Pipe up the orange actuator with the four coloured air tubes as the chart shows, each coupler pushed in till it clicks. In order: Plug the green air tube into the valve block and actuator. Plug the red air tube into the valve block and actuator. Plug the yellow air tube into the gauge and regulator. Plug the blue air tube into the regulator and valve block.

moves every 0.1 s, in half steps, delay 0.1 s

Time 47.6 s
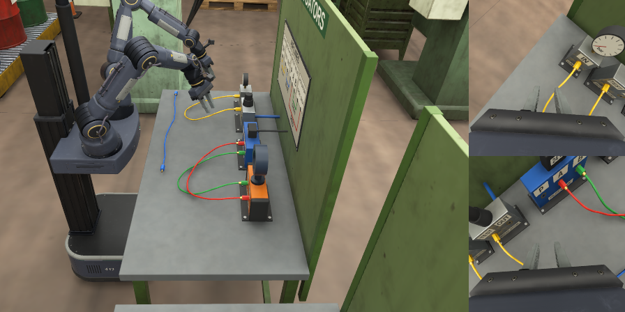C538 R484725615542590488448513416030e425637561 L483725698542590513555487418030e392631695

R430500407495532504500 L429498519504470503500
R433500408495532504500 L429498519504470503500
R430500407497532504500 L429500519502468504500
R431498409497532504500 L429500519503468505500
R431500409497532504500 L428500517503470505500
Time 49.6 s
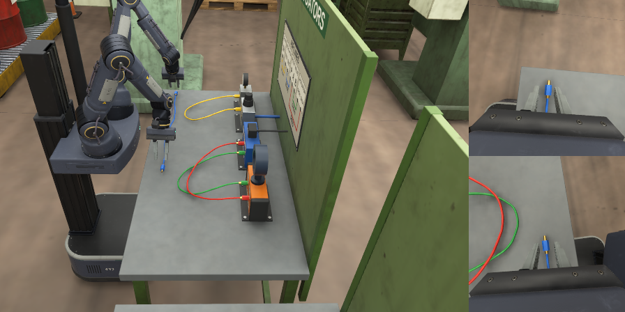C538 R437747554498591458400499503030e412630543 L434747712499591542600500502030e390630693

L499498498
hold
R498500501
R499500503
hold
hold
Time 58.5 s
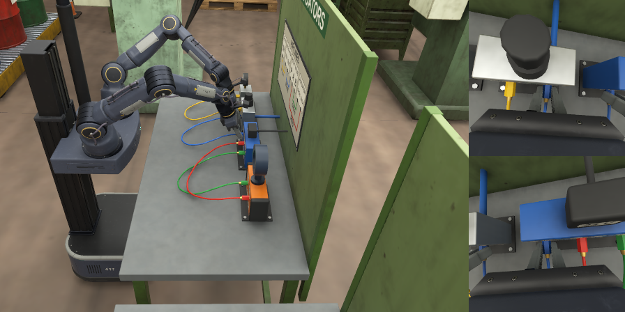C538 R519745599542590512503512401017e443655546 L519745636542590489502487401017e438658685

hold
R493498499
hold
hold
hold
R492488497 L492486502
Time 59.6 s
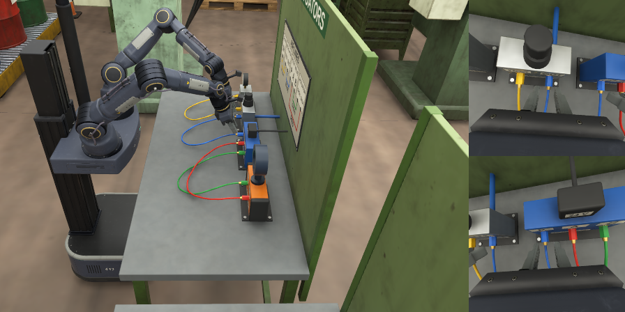C538 R512735596543590512503512401030e435647542 L511735639543590490501488401030e429650688

R439440456487500500540 L437440544514500502540
R448448463489500501540 L448448534512500501540
R460456473492500502540 L461456526509500500540
R473470482494500501540 L472470516507500501540
R486484489496500500539 L485484510505500502540
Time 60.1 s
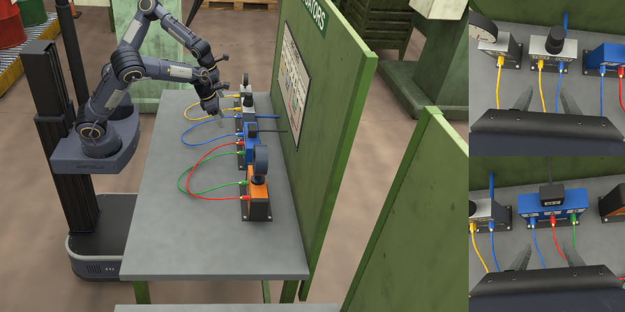C538 R498720586543590503503502400071e420636536 L497720648543591499501498400062e413638692

R494492496 L495492503503500501533
L498496501500500500500
hold
hold
L497500499
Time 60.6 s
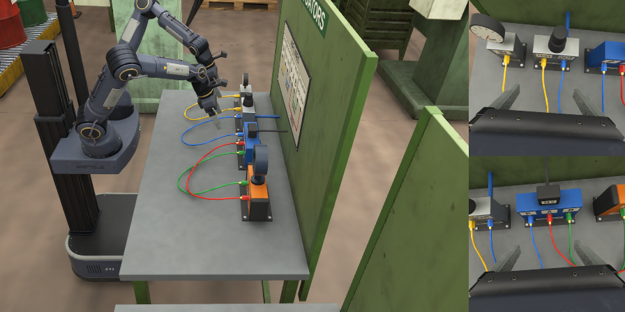C538 R496718585543590501503500400110e418635535 L496718650542591501501500400110e411637692

hold
hold
hold
hold
hold
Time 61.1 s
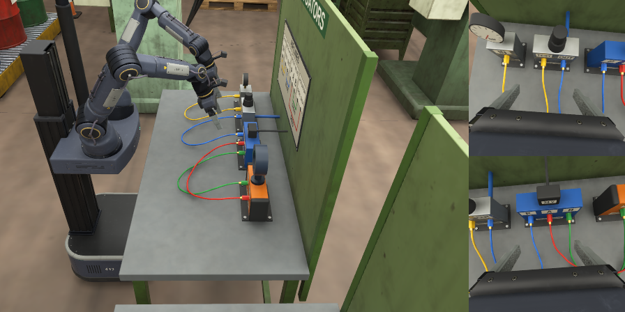C538 R496718585543590501503500400110e418635535 L495718649542591501501500400110e411637692

L498498501
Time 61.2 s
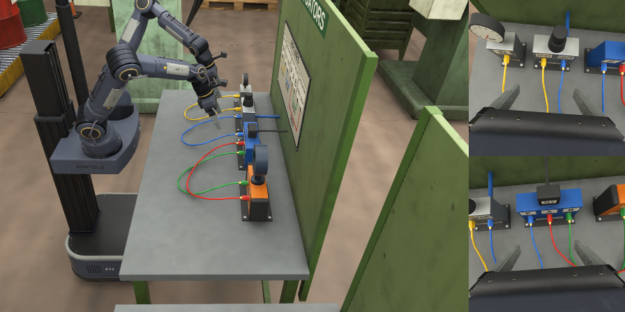C538 R496718585543590501503500400110e418635535 L495718649542591501501500400110e411637692

hold
hold
hold
hold
hold
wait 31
done
